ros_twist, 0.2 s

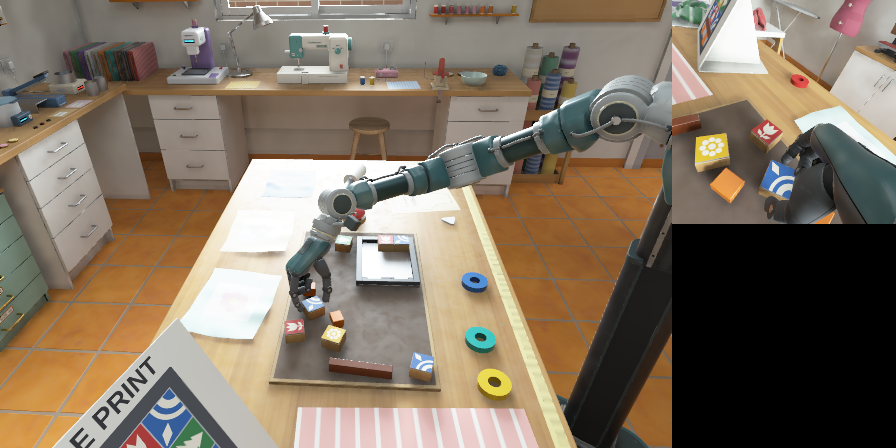R 469 -591 40, 15 31 -94, 91 -42 1, 28, tips 15 17 124, 15 76 125, 6 44 74, -10 40 66, -22 39 60. Base. Camera 1010 -97 702, -66 -52 -54, -61 79 -2

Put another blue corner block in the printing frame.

twist: {linear: {x: 0.002, y: 0.001, z: -0.011}, angular: {x: 0.00, y: 0.00, z: 0.00}}
gripper: {position: 0.023}
thumb: {thumb_x: 0.000, thumb_y: 0.005, thumb_z: 0.000}
index: {index_x: 0.000, index_y: -0.011, index_z: 0.000}
middle: {middle_x: 0.000, middle_y: 0.000, middle_z: 0.000}
ring: {ring_x: 0.000, ring_y: 0.000, ring_z: 0.000}
little: {little_x: 0.000, little_y: 0.000, little_z: 0.000}
cmd_vel: {linear: {x: 0.000, y: 0.000}, angular: {z: 0.00}}
